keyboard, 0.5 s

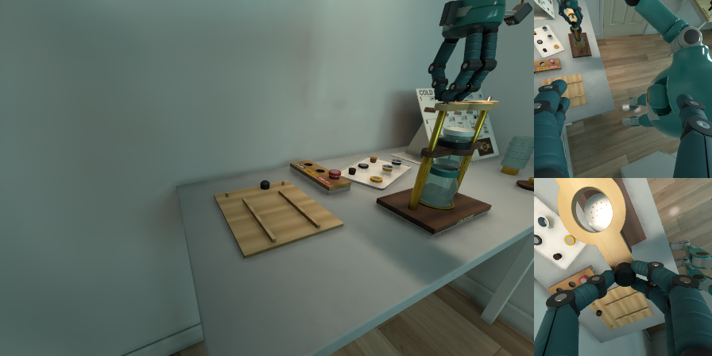R 334 17 431, 0 100 0, 0 0 -100, 16, tips 0 -17 144, 12 17 146, -12 16 146. L -125 -331 164, 69 72 -6, 9 -17 -98, 126, tips 0 75 145, 12 -74 147, -12 -74 147. Base. Head -9 24. Camera 1051, 0 41 91, 100 0 0

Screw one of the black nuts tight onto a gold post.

R> d3 f1 s1 e57 x15 thumb 0 3 -1 index 0 -1 0 middle 0 -2 -1
